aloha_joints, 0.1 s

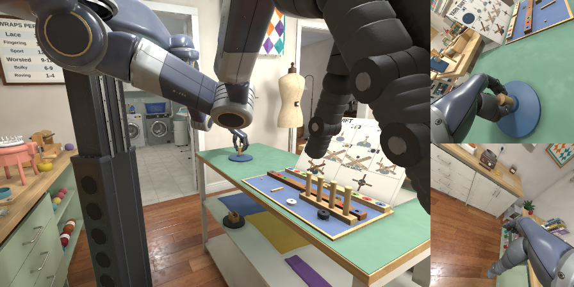R joints -26 69 57 104 -73 -89 1, 468 -394 332, 2 1 -100, 41 -91 0, 96, tips 15 -12 123, 21 106 124, 4 106 125, -13 107 122, -28 104 102. L joints 92 49 -13 39 47 -91 -98, 216 682 60, 0 0 -100, -97 24 0, 21, tips 16 -29 124, 24 -64 125, 6 -64 125, -10 -43 56, -22 -42 51. Torso joints 678. Base. Camera 409 -523 375, -27 94 -22, 96 27 -4
[1.600, 0.850, -0.232, 0.679, 0.817, -1.596, -1.706, 0.21, 0.016, -0.029, 0.124, 0.024, -0.064, 0.125, 0.006, -0.064, 0.125, -0.010, -0.043, 0.056, -0.022, -0.042, 0.051, -0.458, 1.207, 0.991, 1.807, -1.273, -1.548, 0.013, 1.00, 0.015, -0.012, 0.123, 0.021, 0.106, 0.124, 0.004, 0.106, 0.125, -0.013, 0.107, 0.122, -0.028, 0.104, 0.102, 0.678, 0.000, 0.000, 0.000]

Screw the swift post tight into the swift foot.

[1.599, 0.856, -0.230, 0.672, 0.818, -1.598, -1.700, 0.06, 0.014, -0.041, 0.121, 0.023, -0.058, 0.123, 0.006, -0.058, 0.123, -0.011, -0.043, 0.055, -0.021, -0.041, 0.052, -0.458, 1.207, 0.991, 1.807, -1.273, -1.548, 0.013, 1.00, 0.015, -0.012, 0.123, 0.021, 0.106, 0.124, 0.004, 0.106, 0.125, -0.013, 0.107, 0.122, -0.028, 0.104, 0.102, 0.678, 0.000, 0.000, 0.000]
